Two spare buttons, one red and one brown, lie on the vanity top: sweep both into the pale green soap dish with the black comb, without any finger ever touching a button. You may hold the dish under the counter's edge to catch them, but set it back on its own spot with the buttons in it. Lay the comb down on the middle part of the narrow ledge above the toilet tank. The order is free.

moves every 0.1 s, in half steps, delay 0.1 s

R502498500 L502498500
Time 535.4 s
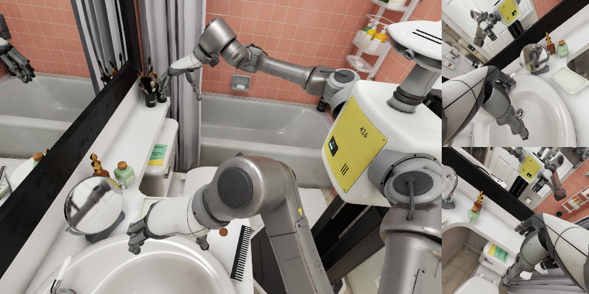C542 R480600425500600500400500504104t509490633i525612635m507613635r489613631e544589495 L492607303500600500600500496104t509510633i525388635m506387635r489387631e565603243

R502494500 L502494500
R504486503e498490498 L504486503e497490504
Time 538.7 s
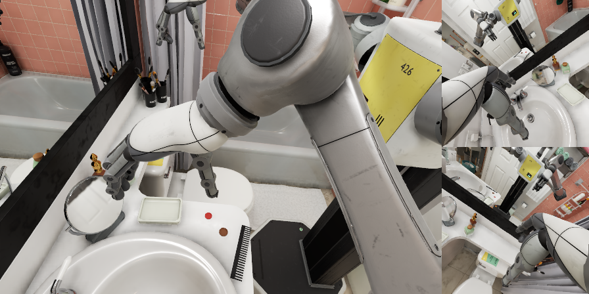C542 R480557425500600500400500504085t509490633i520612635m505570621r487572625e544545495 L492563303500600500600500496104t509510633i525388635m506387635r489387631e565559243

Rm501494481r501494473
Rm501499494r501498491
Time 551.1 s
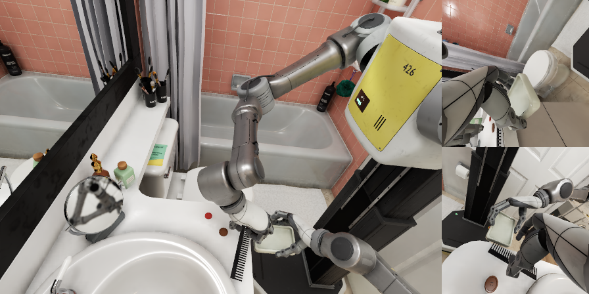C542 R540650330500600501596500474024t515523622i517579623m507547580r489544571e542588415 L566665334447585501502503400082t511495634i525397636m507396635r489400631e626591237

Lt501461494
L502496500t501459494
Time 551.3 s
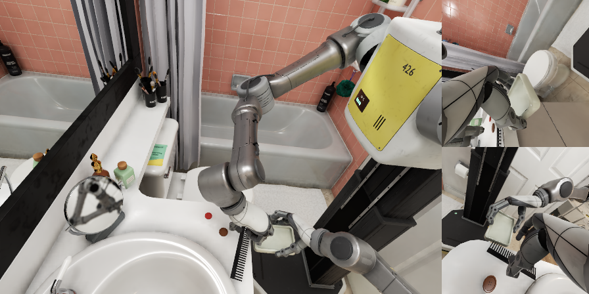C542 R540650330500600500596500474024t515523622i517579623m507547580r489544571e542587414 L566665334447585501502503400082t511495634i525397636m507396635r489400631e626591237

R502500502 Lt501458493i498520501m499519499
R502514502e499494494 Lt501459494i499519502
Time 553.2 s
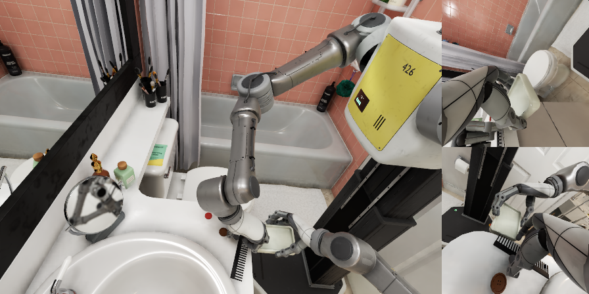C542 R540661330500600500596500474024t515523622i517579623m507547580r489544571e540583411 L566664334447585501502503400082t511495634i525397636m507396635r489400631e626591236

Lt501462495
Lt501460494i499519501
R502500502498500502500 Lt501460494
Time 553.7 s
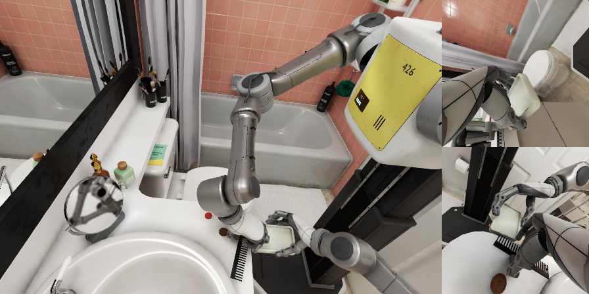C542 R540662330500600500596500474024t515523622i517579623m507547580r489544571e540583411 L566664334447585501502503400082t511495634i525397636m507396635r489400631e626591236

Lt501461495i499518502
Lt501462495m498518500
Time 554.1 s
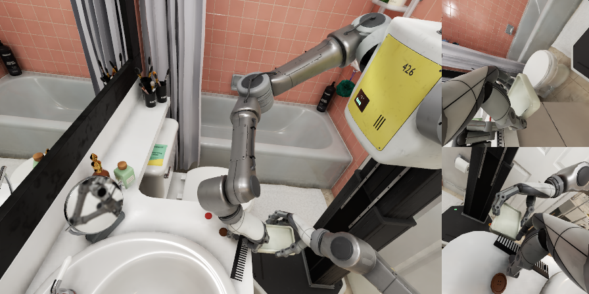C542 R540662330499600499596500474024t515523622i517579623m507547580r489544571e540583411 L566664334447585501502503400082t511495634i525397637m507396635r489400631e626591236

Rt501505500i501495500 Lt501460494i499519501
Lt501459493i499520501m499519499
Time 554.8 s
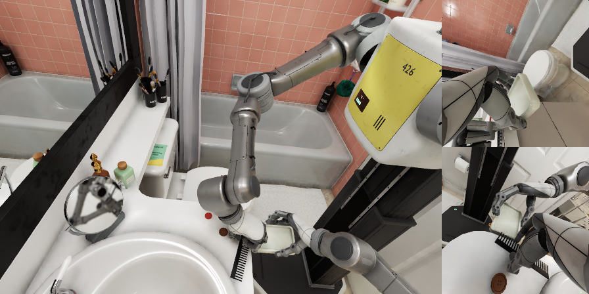C542 R540662330499600499596500474014t516529622i518572624m507547580r489544571e540583411 L566664334447585501502503400082t511494634i525397636m507396636r489400631e626591236

Rt500504499i501496498m500500496r500500497 Lt500461494
Rt500505499i501495498 Lt500462495
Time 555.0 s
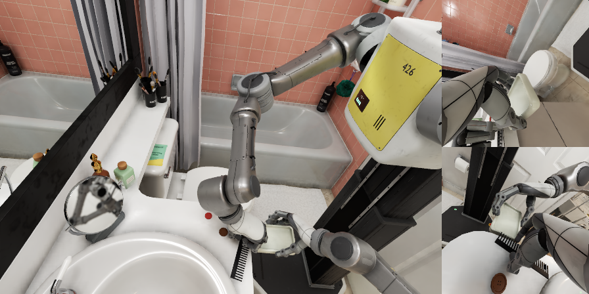C542 R540662330499600499596500474014t516529622i518572624m507547580r489544571e540583411 L566664334447585501502503400082t511495634i525397636m507396636r489400631e626591236

Rt500505499m500500496r500500497 Lt500463495i499517502
Rt500505499m500500497r500500497 Lt500463495
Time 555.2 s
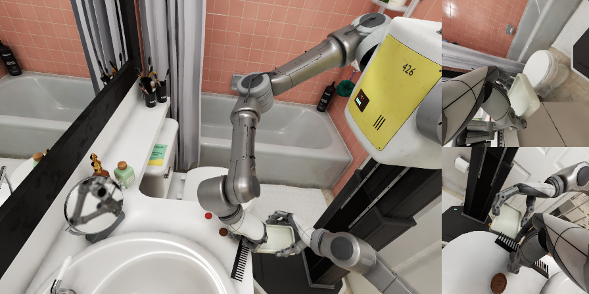C542 R540662330500600499596500474014t516529622i518571623m507547577r489544569e540583411 L566664334447585501502503400082t511495634i525397636m507396636r489400631e626591236

Rt500505499m500500497r500500497 Lt500463495
Rt500505499m500500497r500500497 Lt500462495
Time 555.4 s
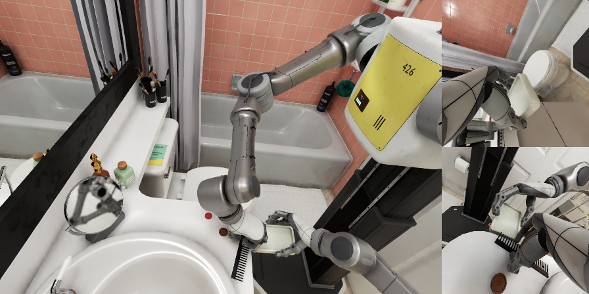C542 R540662330500600499596500474013t516529622i518571623m507547575r489544567e540583411 L566664334447585501502503400082t511495634i525397636m507396636r489400631e626591236

Lt500461494i499519501
R502494502t500505499m500500497r500501497 Lt500461494
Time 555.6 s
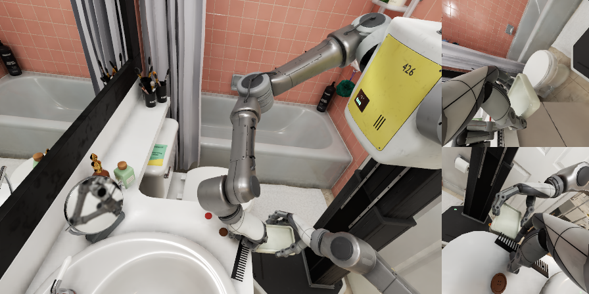C542 R540662330500600499596500474013t516529622i518571623m507547573r489544566e540583411 L566664334447585501502503400082t511495634i525397636m507396636r489400631e626591236

R502484502 Lt500461494
R499472508e487478504 Lt500461494
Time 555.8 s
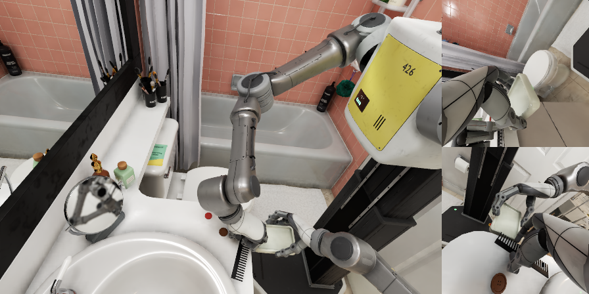C542 R540661330500600499596500474013t516529622i518571623m507547572r489544564e540583412 L566664334447585501502503400082t511495634i525397636m507396636r489400631e626591236

R490466519m500501499r500501499e479468512 Lt500462495i499518502
R473472538502504498500 Lt500462495i499517502
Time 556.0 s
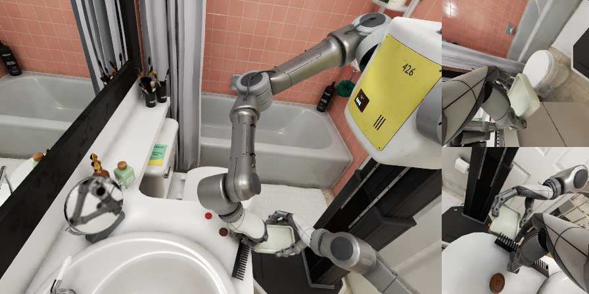C542 R539659330499600499596500474013t516530622i518571623m507547570r489545563e539581413 L566664334447585501502503400082t511495634i525397636m507396636r489400631e626591236

R452484562505506497500 Lt500463495
R436492580505506497500 Lt500462495i499518502
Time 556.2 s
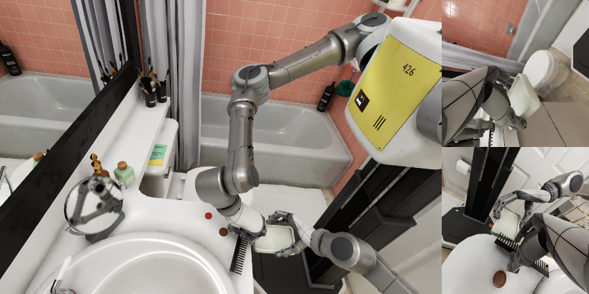C542 R537656334499600500596500473013t516530622i518571623m507548570r489545562e537578416 L566664334447585501502503400082t511495634i525397636m507396636r489400631e626591236

R431496585504506499500 L502498502t500461494i499519501
R432498583504506499500e489486539 Lt500460494
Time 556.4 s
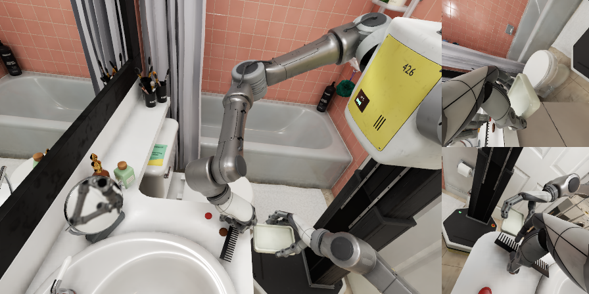C542 R530655342501600501596500471014t516530622i518571623m507548570r489546562e535577421 L566664334447585501502503400082t511495634i525397637m507396636r489400631e626591236

R434498583506506499500 Lt500460494m499519499
R436498582506506499500 Lt500460494
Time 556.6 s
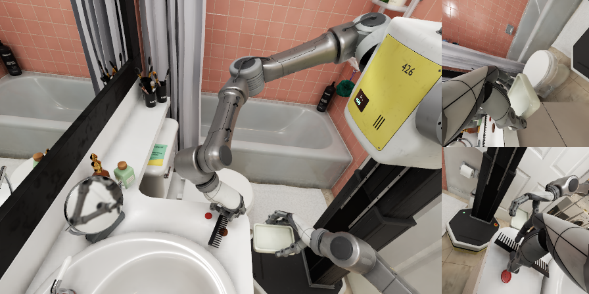C542 R522655351501600503595500468014t516530622i518571623m507548570r489546562e534576426 L566665334447585501502503400082t511495634i525397636m507396636r489400631e626591236

R439500578506506499500 Lt500461494
R452510560504504499500 Lt500461494m499518499
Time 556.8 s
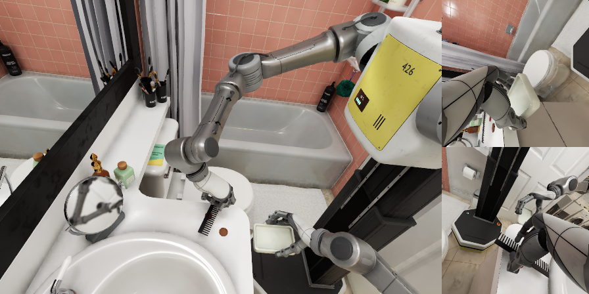C542 R515655359502600505594500466014t516530622i518571623m507548570r489546562e533575430 L566665334447585501502503400082t511495634i525397636m507396636r489400631e626591236

R475520534 Lt500462495i499518502
R493526513502502500500 Lt500462495i499517502
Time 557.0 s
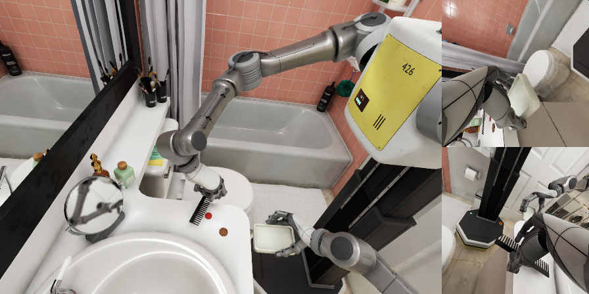C542 R509656366503600506594500465013t516530622i518571623m507548570r489546562e533575432 L566665334447585501502503400082t511495634i525397636m507396636r489400631e626591236

R502524502 Lt499463495
R504516501 Lt500462494i499518501
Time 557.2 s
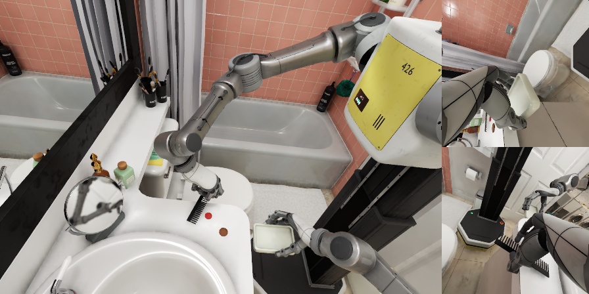C542 R508659368503600506593499464013t516530622i518571623m507548570r489546562e533577431 L566665334447585501502503400082t511495634i525397636m507396636r489400631e626591236

Lt500461494i499519501
R502500502 Lt500460494
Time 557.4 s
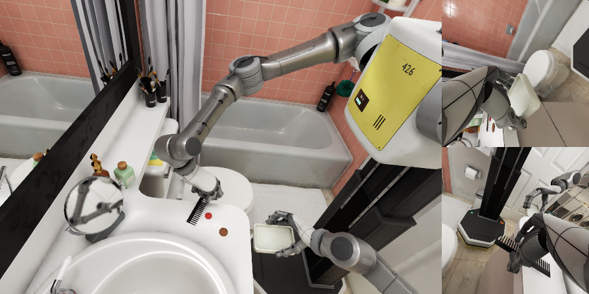C542 R508661367503600507593500464013t516530622i518571623m507548570r489546562e534578430 L566665334447585501502503400082t511495634i525397636m507396636r489400631e626591236

Lt500461494
Lt500462495i499518502
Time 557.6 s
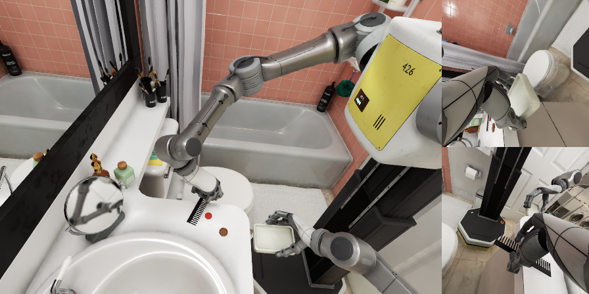C542 R508661367503600507593500464013t516530622i518571623m507548570r489546562e534578430 L566665334447585501502503400082t511495634i525397636m507396636r489400631e626591236

R508496500t500505498i500496499 L500498502t499463495i499517502
R515496497 L498498502t499463495
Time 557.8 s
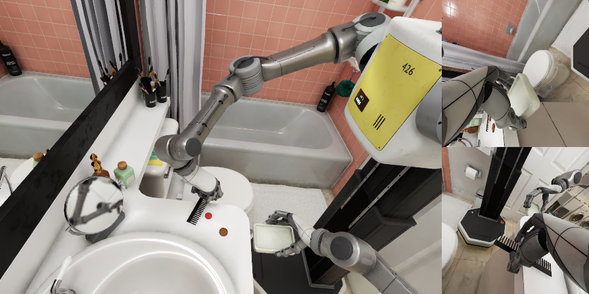C542 R508661367503600507593500464013t516530622i518571623m507548570r489546562e534578430 L566665334447585501502503400082t511495634i525397636m507396636r489400631e626591236

R524498492e499494506 L493498503t499462495
R534498490 L493498503t500461494i499519501
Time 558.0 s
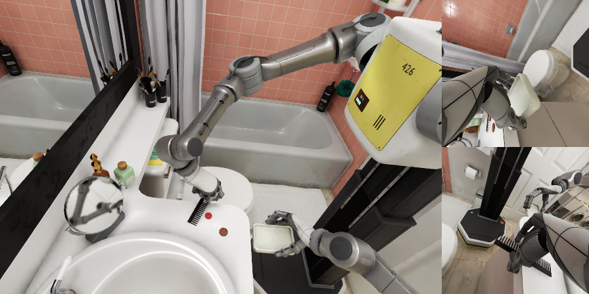C542 R509661367502600507593500464013t516530622i518571623m507548570r489546562e534578431 L565665334447585501502503400082t511495634i525397636m507396636r489400631e626591236

R541496487 L493496503t500461494
R541496485 L494496501t500460494
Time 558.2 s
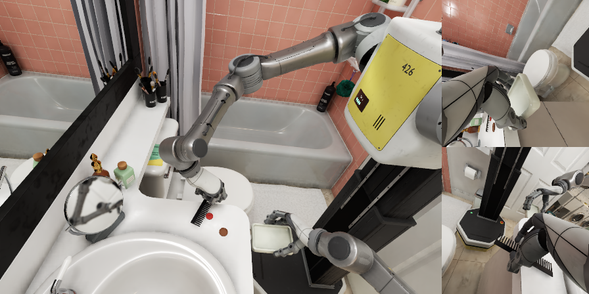C542 R512661366502600507593500464013t516530622i518571624m507548570r489546562e533577432 L564665334447585501502503400082t511495634i525397636m507396636r489400631e625591236

R541498487 L496498501t500461494
R543500488 L498498502t499462495i499518502
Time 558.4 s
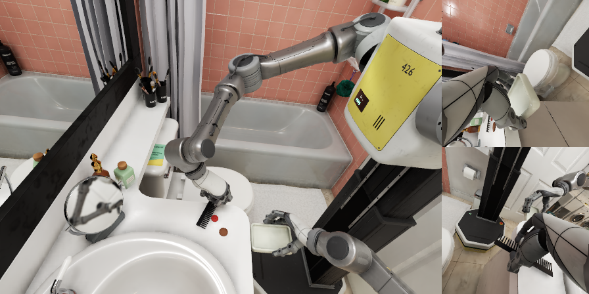C542 R517661364502600507593501464013t516530622i518572624m507548570r489546562e533578433 L563664334447585501502503400082t511495634i525397636m507396636r489400631e624591236

R543500486 Lt499462495
R541498485 Lt499462495i499517502
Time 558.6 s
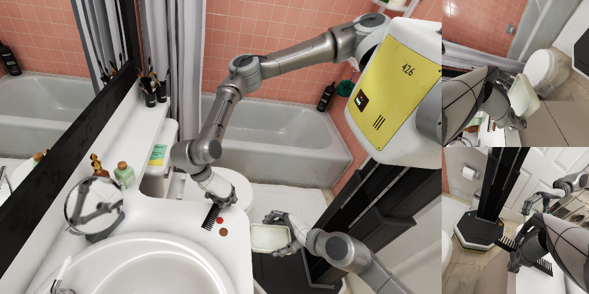C542 R521661362502600507593501464013t516530622i518572624m507548570r489546562e534578435 L563665334447585501502503400082t511495634i525397636m507396636r489400631e623591236

R541498485500498500500t500504499i501495499 Lt499462495i499518502
R541498485500496500500 Lt499461494i499519501
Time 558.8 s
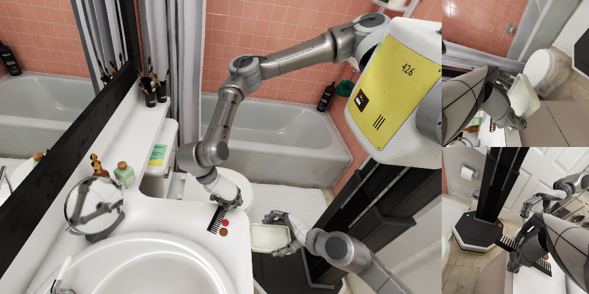C542 R525661361502600507593500464013t516530622i518571624m507548570r489546562e534579435 L563665334447585501502503400082t511495634i525397637m507396636r489400631e623591236

R537498487500490498500t500505499e501498484 Lt499460494m499519499
R530498489500484498500t500505499 Lt500460494
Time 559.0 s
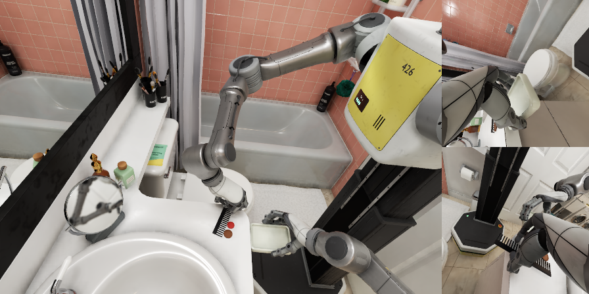C542 R529661359502600507594501465013t516530622i518571624m507548570r489546562e534580435 L563665334447585501502503400082t511495634i525397637m507396636r489400631e623591236

R524498490500478500500t500505499 Lt499460494
R520500493500476500500t500505499 Lt499461494
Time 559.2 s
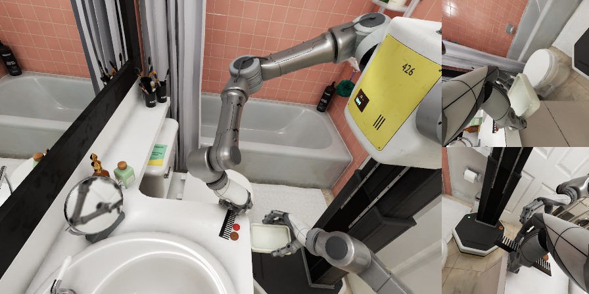C542 R532661358502600508596500470013t516530622i518571624m507548570r489546562e534579433 L563665334447585501502503400082t511495634i525397636m507396636r489400631e623591236

R517500495500478500500t500505499 Lt499461494m499518499
R513500498500482500500t500505499 Lt499462495i499518502
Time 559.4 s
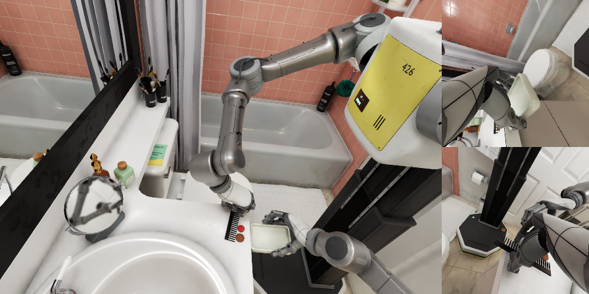C542 R534661357502600508598500479013t516530622i518571624m507548570r489546562e534579430 L563665334447585501502503400082t511495634i525397636m507396636r489400631e623591236

R513498498500484500500t500505498 Lt499462495i499517502
R516500499500486500500t500505498 L502498502500502500500t499463495
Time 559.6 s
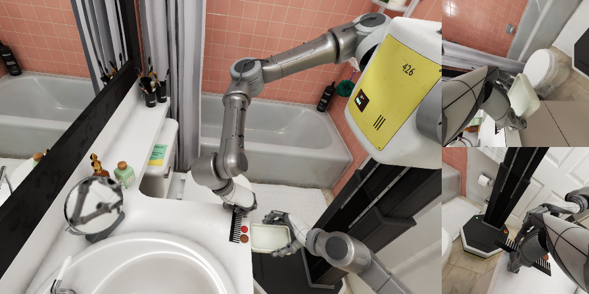C542 R535661356501600508599500486013t516530622i518571624m507548570r489546562e535579428 L563665334447585501502503400082t511495634i525397636m507396636r489400631e623591237

R523500498502486500500t500505498 Lt499462495
R527500499502490500500t500505499 Lt499461494i499519501
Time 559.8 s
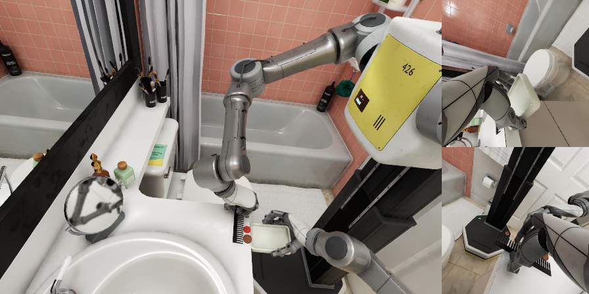C542 R537661356501600508600500491013t516530622i518571624m507548570r489546562e535579427 L563665335447585502501503400082t511495634i525397637m507396636r489400631e623591236

R527498499500494500500t500505499 Lt499460494
R524498500t500505499 Lt499460494m499519499
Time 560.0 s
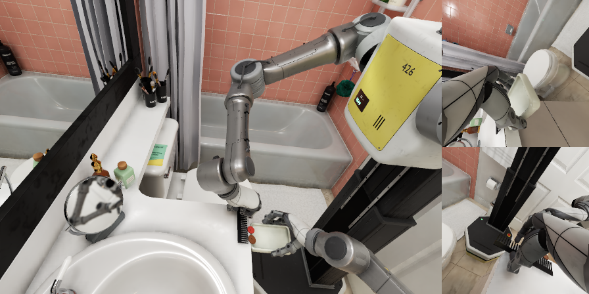C542 R539661355500600509600500495013t516530622i518571624m507548570r489546562e535579426 L563665334447585502501503400082t511495634i525397637m507396636r489400631e623591236

R516498501t500505499i501495498 Lt499460494
R508498501t500505499 Lt499461494
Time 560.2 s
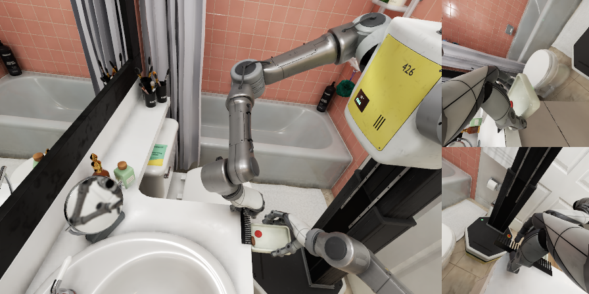C542 R542661355500600509600500496013t516530622i518571624m507548570r489546562e535580426 L563665334447585502501503400082t511495634i525397636m507396636r489400631e623591236

R504498503t500505499 Lt499462495i499518502
Rt499505499 Lt499462495i499517502m498518500
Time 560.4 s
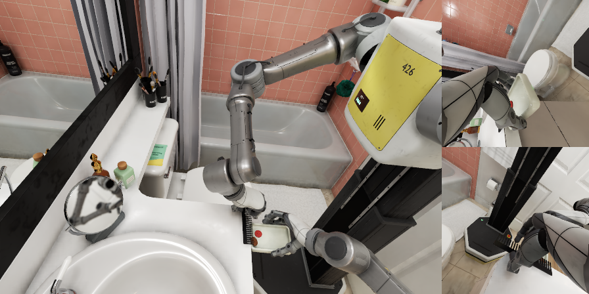C542 R542661355500600509600500496013t516530622i518571624m507548570r489546562e535580426 L563665335447585502501503400082t511495634i525397636m507396636r489400631e623591236

Rt499505499 Lt499462495
R500498502t499505498 Lt499462494i499518501
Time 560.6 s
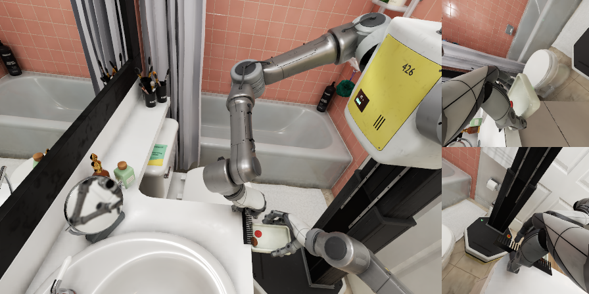C542 R543661355500600509600500496013t516530622i518571624m507548570r489546562e535580426 L563665334447585502501503400082t511495634i525397636m507396636r489400631e623591236

R493498503t500505498 Lt499460494i499519501m499519499
R489498502t500505498 L504494503t499459494i499520502
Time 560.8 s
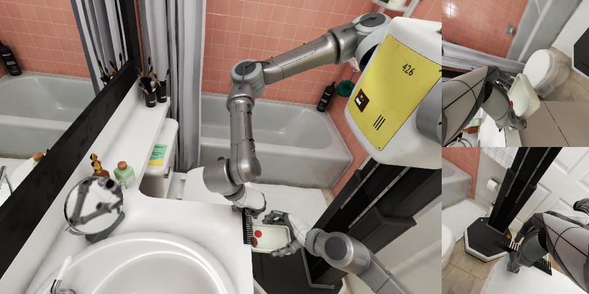C542 R542661355501600509600500496013t516530622i518571624m507548570r489546562e535580426 L563665334447585502501503400082t511495634i525397636m507396636r489400631e623591236

R489498502t500505499 L504492501t499459494
L504490501t499460494i499519502
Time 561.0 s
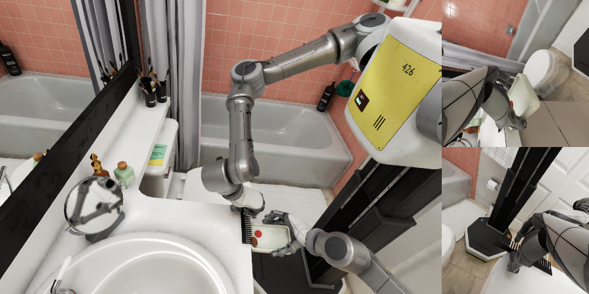C542 R541661355501600509600500496013t516530622i518571624m507548570r489546562e535580426 L563664335447585502501503400082t511494634i525397636m507396636r489400631e623591236

R500498502 L504488503t499460494
R506498501e497494493 L504490503t499459493i499520501
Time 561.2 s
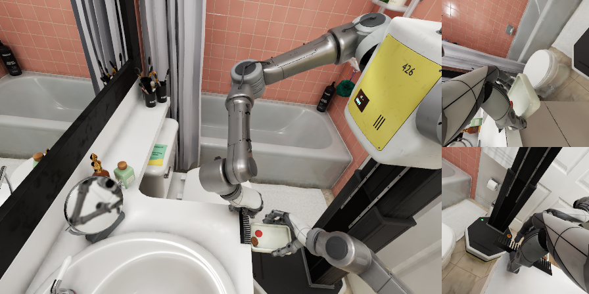C542 R540661355501600509600500496013t516530622i518571624m507548570r489546562e535580426 L563664334447585502501503400082t511495634i525397637m507396636r489400631e623590236

R516498501 Lt499458493
R524498500 Lt499458493
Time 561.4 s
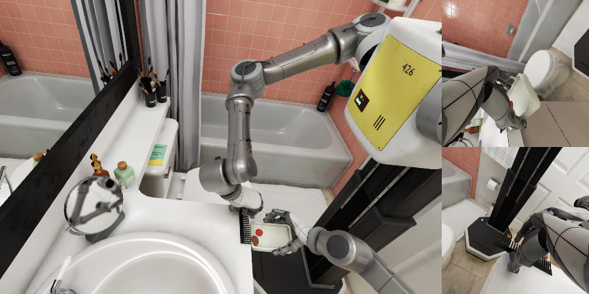C542 R540661355501600509600500496013t516530622i518571624m507548570r489546562e535579426 L563663335447585502501503400082t511495634i525397637m507396636r489400631e622590236

R530498502 Lt499459494
R524498502 Lt499460494
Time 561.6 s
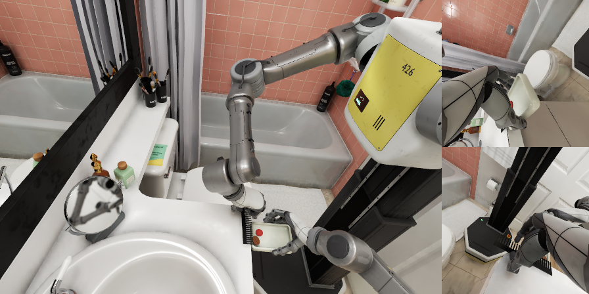C542 R543661355500600509600500496013t516530622i518571624m507548570r489546562e535579426 L563663335447585502501503400082t511494634i525397636m507396636r489400631e622590236

Lt499460494i499519502
Lt499460494
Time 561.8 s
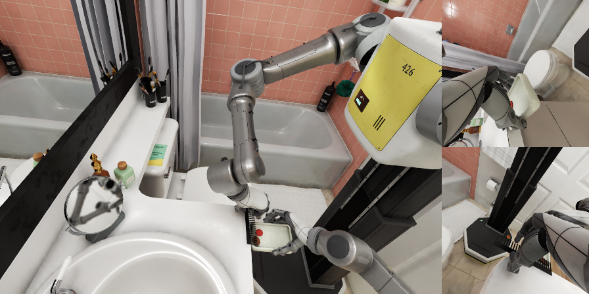C542 R545661355500600509600500496013t516530622i518571624m507548570r489546562e535580427 L563663335447585502501503400082t511495634i525397636m507396636r489400631e622590236

Lt499460494
R504498501 Lt499460494
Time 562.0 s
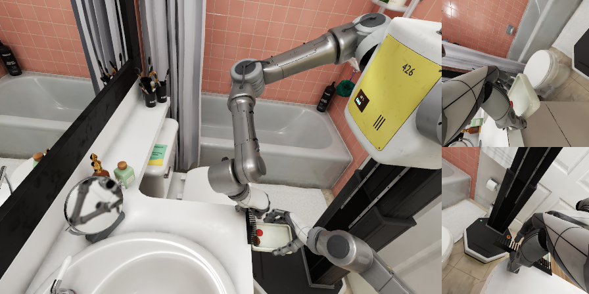C542 R545661355500600509600500496013t516530622i518571624m507548570r489546562e535580427 L563663335447585502501503400082t511495634i525397637m507396636r489400631e622590236

R498498502 Lt499459493i499520501
R489498502 Lt499458493
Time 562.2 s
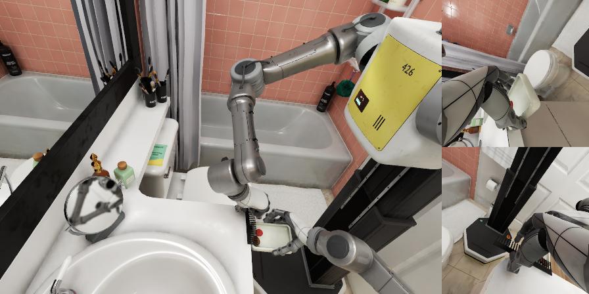C542 R545661355501600509600500496013t516530622i518571624m507548570r489546562e535580427 L563663334447585502501503400082t511495634i525397637m507396636r489400631e622590236

R481498503 Lt499458493
R481500503 Lt499459494
